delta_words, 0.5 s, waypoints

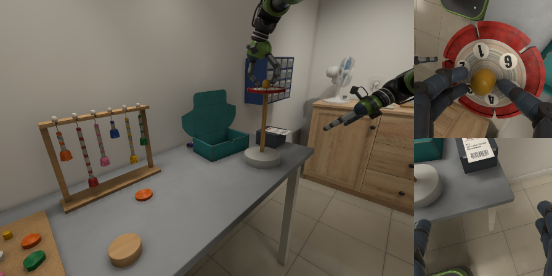R 500 228 730, -40 70 58, 83 0 56, 126, tips 0 -75 146, 12 74 147, -12 74 147. L 221 62 764, 25 96 -16, -81 30 51, 36, tips 0 27 145, 12 -26 147, -12 -26 147. Base. Camera 396, -1 35 94, 100 4 0

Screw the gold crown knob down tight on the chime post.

R right 0 tipaway 0 L near 3 ccw 71 close 1t500501500i500500500m500501500 B500500500
